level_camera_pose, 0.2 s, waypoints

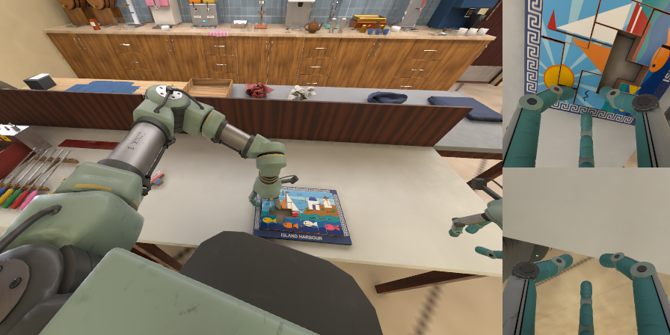R 570 448 155, 0 100 0, 94 0 -35, 44, tips 0 -30 146, 26 15 147, -26 15 146. L 53 552 318, 1 100 -1, 65 -1 -76, 42, tips 0 30 147, 25 -13 147, -25 -14 147. Base. Head 19 48. Camera 588, 0 75 67, 100 0 0
R643612289500600500594500465044t500500500i500500500m500500500 L513638330501600499565499424042t500500500i500500500m500500500 B500500500 E500500

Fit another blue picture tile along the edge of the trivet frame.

R642612289500600500594500466043t500501500 L513638330500600498565498424052t500504500i507495500m496498500 B501500499
